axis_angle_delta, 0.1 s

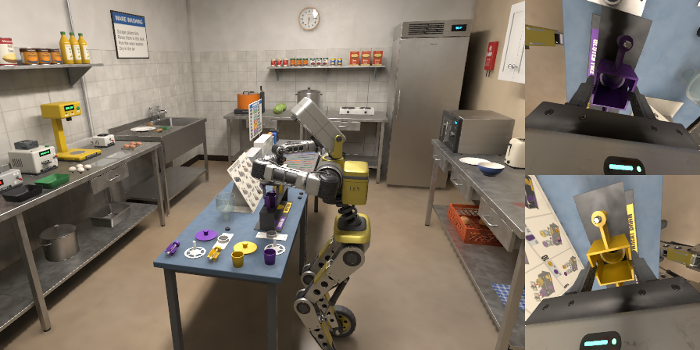R 369 -325 159, 0 0 -100, -100 -1 0, 60. L 367 -114 159, -1 0 -100, 100 1 -1, 60. Base. Camera -35 1597 875, 24 -92 -32, -97 -25 -2

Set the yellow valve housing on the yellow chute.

right position: 0.0 0.0 0.0; gripper: 7.6
left gripper: 7.6
base: 0.0 0.0 0.0
